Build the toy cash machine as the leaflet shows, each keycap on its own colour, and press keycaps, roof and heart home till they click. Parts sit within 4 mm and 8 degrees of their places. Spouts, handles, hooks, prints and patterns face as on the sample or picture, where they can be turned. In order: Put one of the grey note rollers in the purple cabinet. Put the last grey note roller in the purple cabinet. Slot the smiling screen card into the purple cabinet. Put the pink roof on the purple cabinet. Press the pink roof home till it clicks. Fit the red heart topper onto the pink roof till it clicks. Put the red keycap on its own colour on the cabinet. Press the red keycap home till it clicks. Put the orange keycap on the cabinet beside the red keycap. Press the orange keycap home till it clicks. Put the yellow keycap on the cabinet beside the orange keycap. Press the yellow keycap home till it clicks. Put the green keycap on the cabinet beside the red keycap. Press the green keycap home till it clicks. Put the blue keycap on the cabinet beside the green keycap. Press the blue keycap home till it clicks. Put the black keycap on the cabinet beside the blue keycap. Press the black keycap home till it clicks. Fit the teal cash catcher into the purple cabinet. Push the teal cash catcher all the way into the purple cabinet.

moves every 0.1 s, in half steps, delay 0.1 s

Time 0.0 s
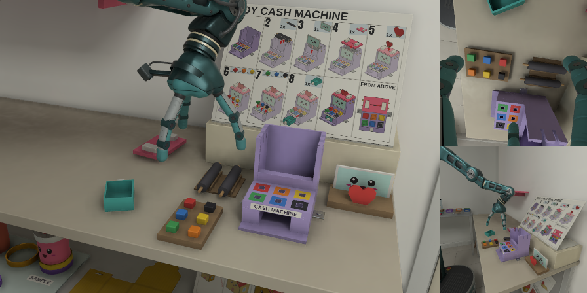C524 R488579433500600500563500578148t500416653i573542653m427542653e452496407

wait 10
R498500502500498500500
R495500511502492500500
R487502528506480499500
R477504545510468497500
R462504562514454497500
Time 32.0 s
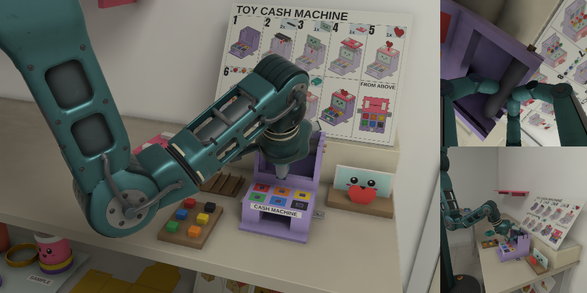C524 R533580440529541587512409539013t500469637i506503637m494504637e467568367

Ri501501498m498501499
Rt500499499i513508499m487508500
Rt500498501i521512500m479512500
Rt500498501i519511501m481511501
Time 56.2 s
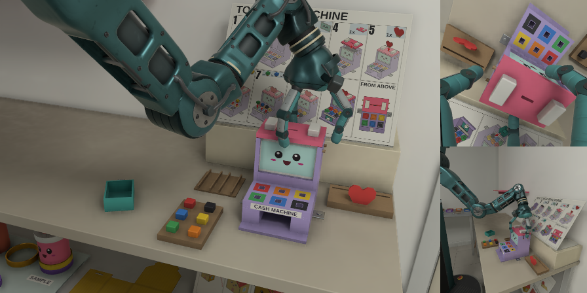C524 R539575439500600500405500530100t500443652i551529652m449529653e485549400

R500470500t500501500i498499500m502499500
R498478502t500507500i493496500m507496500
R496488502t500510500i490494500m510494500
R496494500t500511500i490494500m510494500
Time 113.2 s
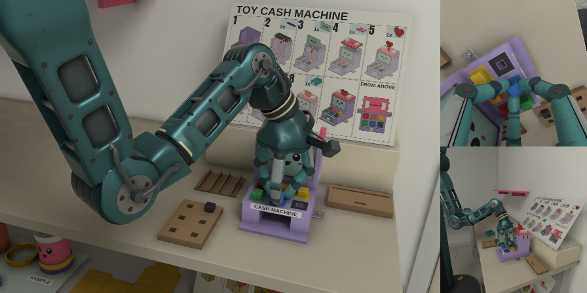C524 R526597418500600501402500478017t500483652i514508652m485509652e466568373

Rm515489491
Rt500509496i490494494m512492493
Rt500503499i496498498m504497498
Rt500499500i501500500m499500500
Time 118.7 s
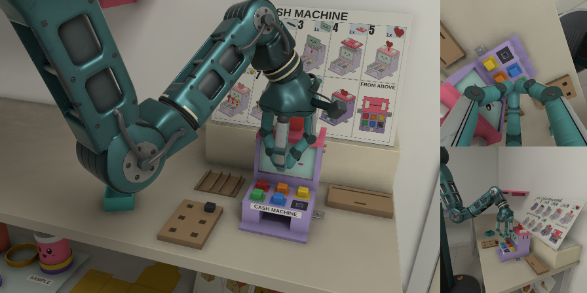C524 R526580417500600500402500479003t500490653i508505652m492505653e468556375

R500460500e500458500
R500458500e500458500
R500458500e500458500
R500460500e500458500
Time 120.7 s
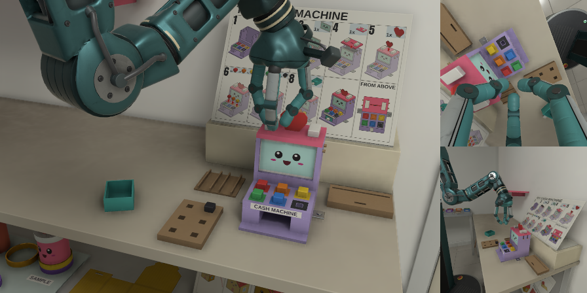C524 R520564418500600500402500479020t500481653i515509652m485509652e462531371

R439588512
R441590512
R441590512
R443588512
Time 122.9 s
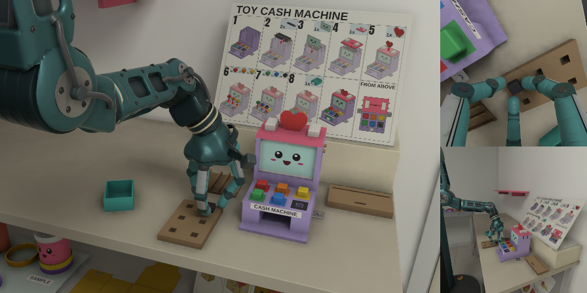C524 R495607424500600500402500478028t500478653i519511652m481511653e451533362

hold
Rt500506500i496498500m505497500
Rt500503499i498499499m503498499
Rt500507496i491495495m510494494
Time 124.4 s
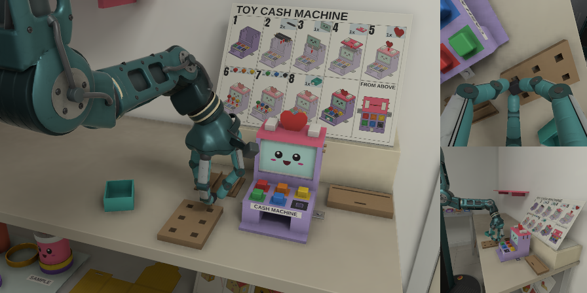C524 R497599423499600500402499478017t500484652i515509651m486508652e451533361

R582434479509500505500
R598456478511500505500
R606482475513502505500
R606510475513502505500
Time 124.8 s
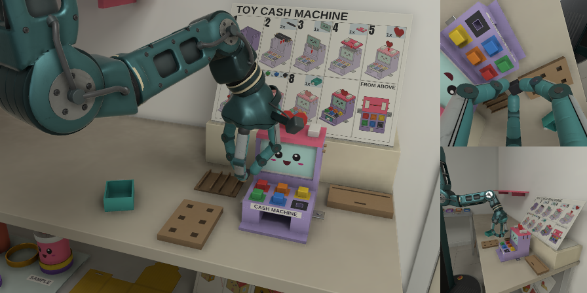C524 R511586420497600506402498478017t500484652i515509651m486508652e454533363

R596530476510500503500
R570540481508500503500
R545540487506502501500
R519524494
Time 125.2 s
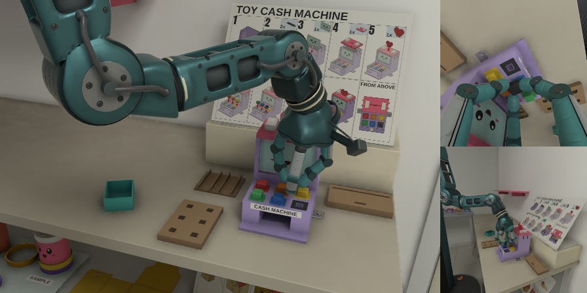C524 R533591415492598516402496479017t500484652i515509651m486508652e465531367

R504508500
hold
hold
R500506500
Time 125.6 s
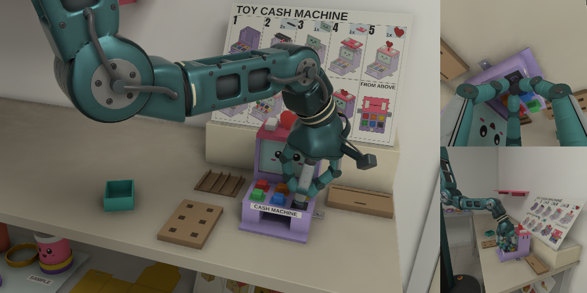C524 R536594414492598517402496479017t500484652i515509651m486508652e466531367

R502512502500498500500
R504510500
R504506498
R502504498496500498500
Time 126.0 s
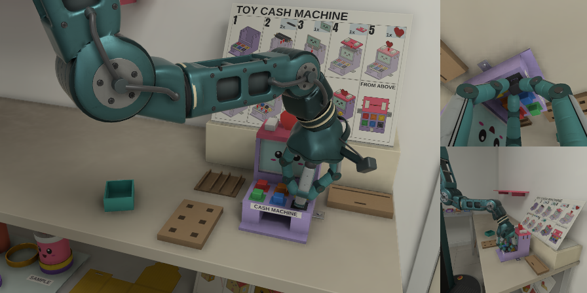C524 R536595414492598517402496478017t500484652i515509651m486508652e467531367

R498502502491500495500
R495506507479500490500
R495508511470498487500
R497504508479498492500
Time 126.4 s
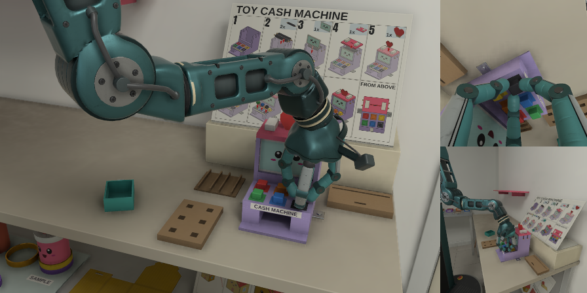C524 R536596414495599512402497479017t500484652i515509651m486508652e467531369

R498500504494500497500
hold
hold
Rt500510496i489494495m512493494
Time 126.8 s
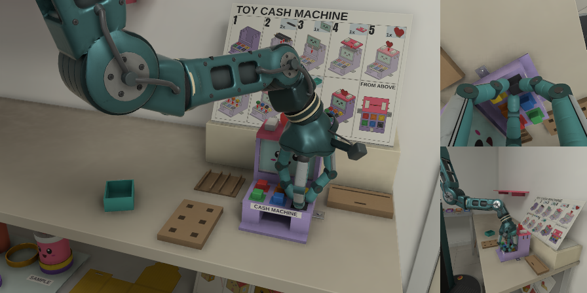C524 R535597415500600500402500478017t500484652i515509651m486508652e467530371

Rt500503498i496498498m504497498
Rt500499500i501500500m499500500
Rt500499500m499501500
Rt500498500i501501500m499501500
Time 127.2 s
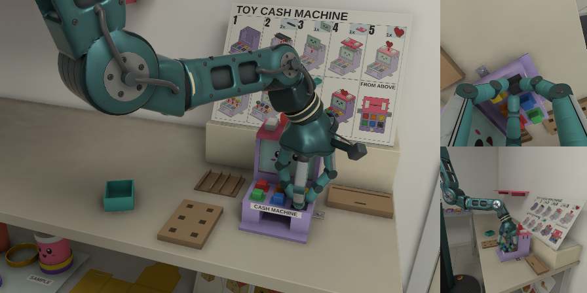C524 R535597415500600500402500478020t500482652i516509652m485509652e467530371

Rt500498500i502501500m498501500
Rt500497500
Rt500498500
Rt500498500m498501500
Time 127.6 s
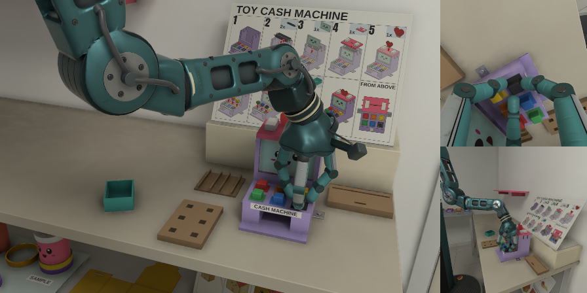C524 R535597415500600500402500478025t500479653i519511652m483510653e467530371

hold
R500498500t500498500i502501500m497502500
R500484500t500498500m498501500
R500472500t500503500i498499501m503498500
R500476498t500505500
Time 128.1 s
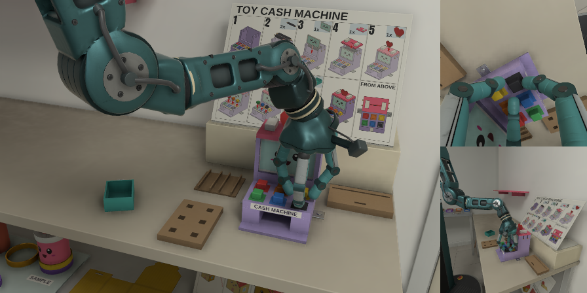C524 R535595415500600500402500478030t500477653i520512652m480512653e467530371

R500486498t500505500i496498500m505497500
R500494498t500505500i495497500m505497500
R500500498t500505500i495497500m505497500
Rt500505500i495497500m505497500
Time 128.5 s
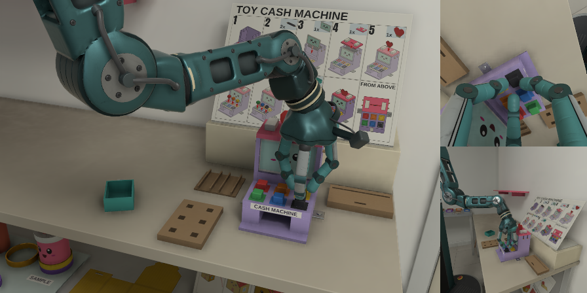C524 R535592415500600500402500478020t500482653i516509653m485509653e466530370

R500502498t500505500i495497500m505497500
R500500498t500501499i498499499m502499499
R500502498t500505498i493496497m507496497
R500506498t500502500i497499500m501499500
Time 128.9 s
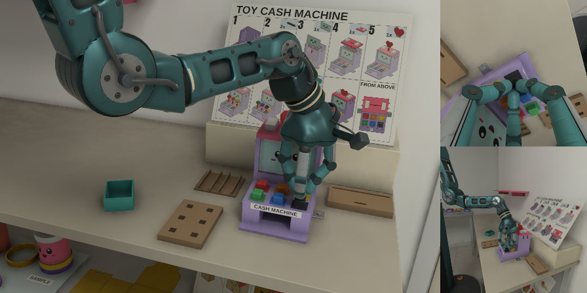C524 R535592415500600500402500478007t500488652i511506652m490506652e466531370

R498512498t500504499i495497498m505497498
R500518498t500507496i491495494m509495494
R500522500t500500501i501500501m499501501
R500524500
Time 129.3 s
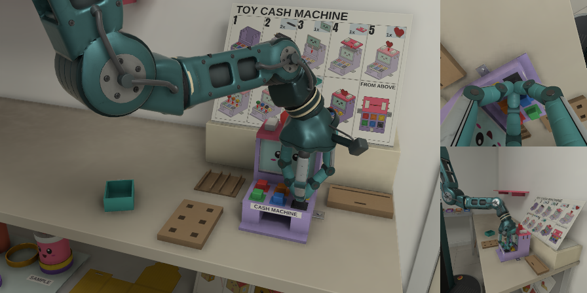C524 R535595414500600500402500478000t500492651i507504650m494504651e466531370

R498530500t500499500i499500500m501500500
R498532500t500503498i494496497m507496497
R498532500t500505497i491495495m509495495
Rt500507497i490494494m511494494
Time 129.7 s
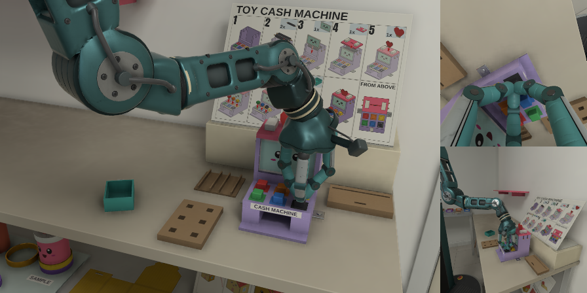C524 R535595414501600501402502478000t500492650i507504650m493504650e467530370

Rt500509496i487492492m514492492
R498528498t500509496i486492492
R496510498
R490490501496498502500
R465474510492488501500t500505497i492495495m508495495
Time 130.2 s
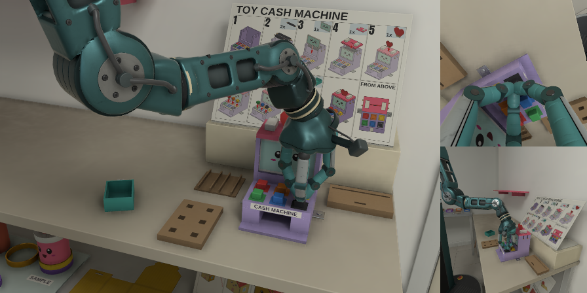C524 R536595414501600501402501478000t500493650i506504650m494503650e466531370

R434462519490478497500t500496500i502501499m498501499
R404468520486470497500t500490501i509505501m491505501
R389480518482466500500t500490502i509505502m491505502
R389494516482464502500
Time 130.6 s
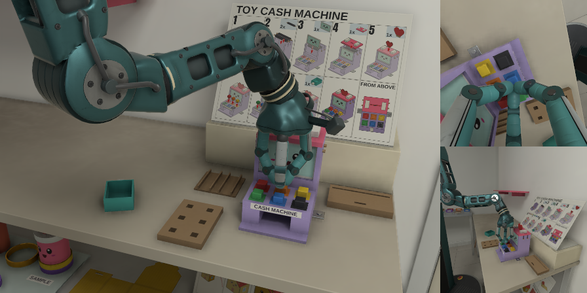C524 R523589417502600493406500465004t500489651i508505650m492505650e459532367

R391504515482464504500m496502501
R391510517480464504500
R390514522479464506500
R390518530479464508500
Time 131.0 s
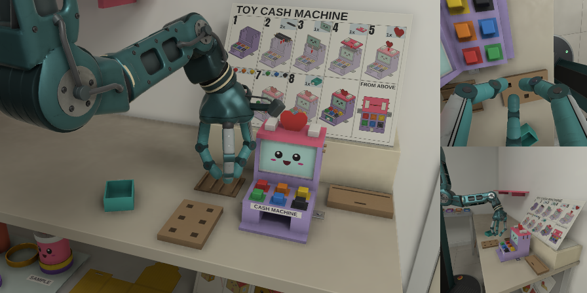C524 R500589420505598480419493442019t500482653i515509652m485509652e452533363

R394524539477462510500
R401528551477462510500
R405532556475464513500
R410534558475466515500
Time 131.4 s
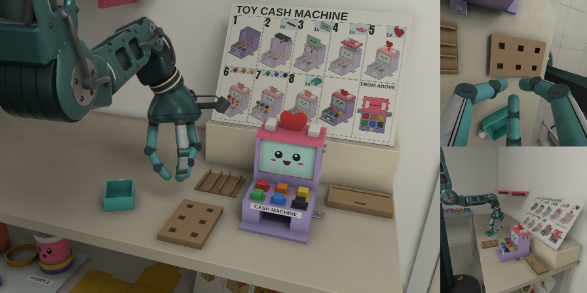C524 R477593427508594466438478424020t500482653i515509653m484509652e451533369

R415532555477470514500
R430526546483476514500
R451518531489482511500
R475510515
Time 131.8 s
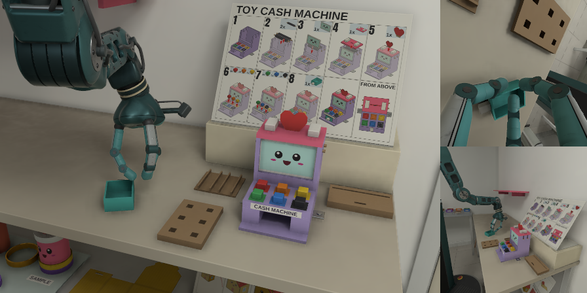C524 R461599437509588453457461419020t500482653i515509653m484509652e448528387

R492502505500498502500
hold
R502500500
R502504500
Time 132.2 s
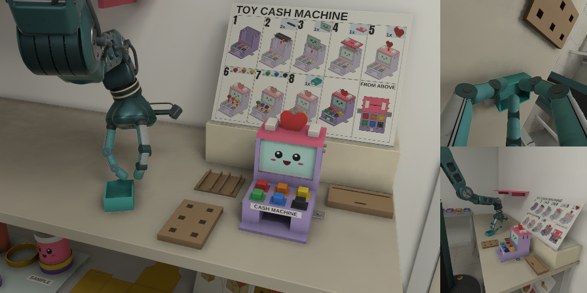C524 R456601440509586451464457418020t500482653i515509653m484509652e447526390

R500512502
R498522502
R498530500500498500500
R500530498
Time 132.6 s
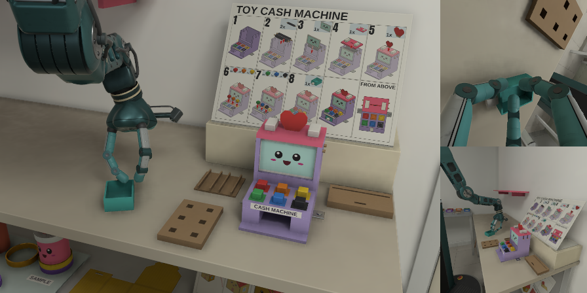C524 R456603440509587451463457418020t500482653i515509653m484509652e447526391

R502518500
hold
hold
Rt500503500i497499500m502499500
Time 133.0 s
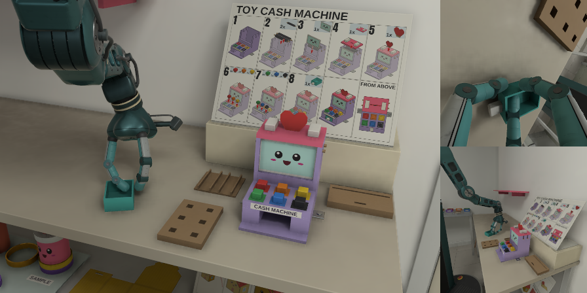C524 R457607440509586451464456417020t500482653i515509653m484509652e447525393

Rt500506500i496497500m504498500
hold
Rt500506500i495497500m504497500
Rt500506500i495497500m504497500
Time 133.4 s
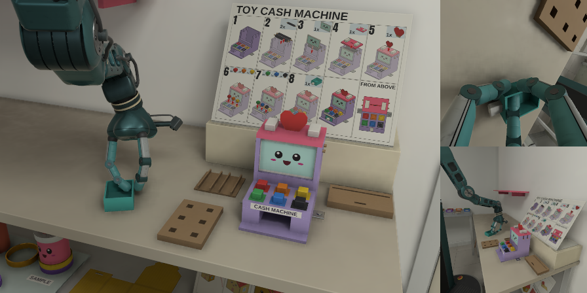C524 R457607440509586451464457417012t500486653i512507653m487508653e447525393

Rt500506500i495497500m505497500
Rt500506500i495497500m501500500
Rt500505497i495497497m506497497
Rt500512493i486492490m516491490
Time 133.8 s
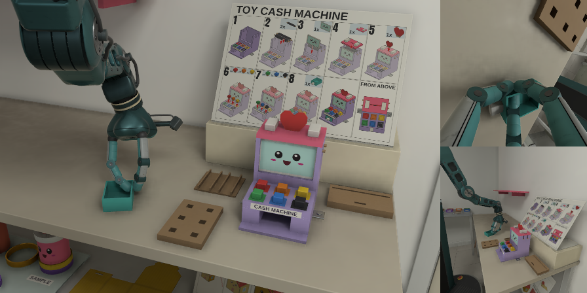C524 R457607440509587451464457417004t500492654i508504654m489507654e447525393

Rt500519487i477487482m525486482
Rt500521486i475486479m527484479
Ri476486481m526485480
Rt500514491i483490487m520489487
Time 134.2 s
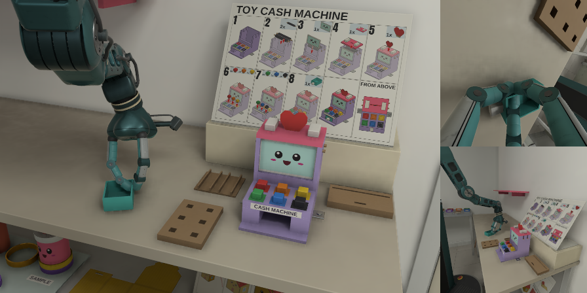C524 R457607440509587451464457417000t500493652i505503651m491505652e447525393

Rt500514492i484490488m519489488
hold
R500498500
R500486500
R502474498502504498500m519489487
R511466489509520489500
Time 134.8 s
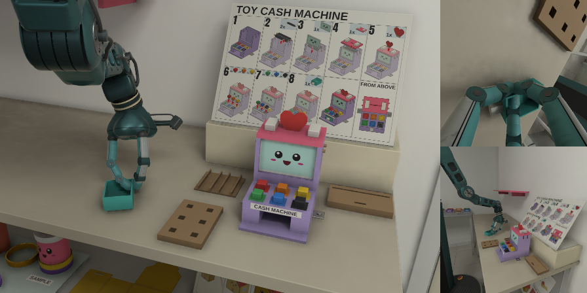C524 R457606440509587451464457417000t500493652i506503651m490506652e447526392

R524464477516538480500
R533470470520550476500t500515491i482490487m520488486
R535476470522554476500t500517490i480488485m523487484
R537482468522556476500t500519488i478487482m525486481
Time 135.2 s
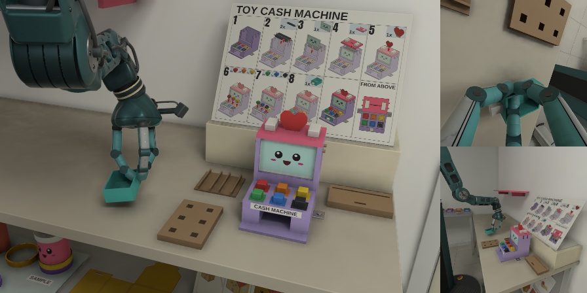C524 R461599437508590458441470425000t500493652i505503651m491505652e448529383

R537484470522556476500t500520487i477486481m526485480
R537486470522558478500
R537488468522558482500
R539490468522558484500
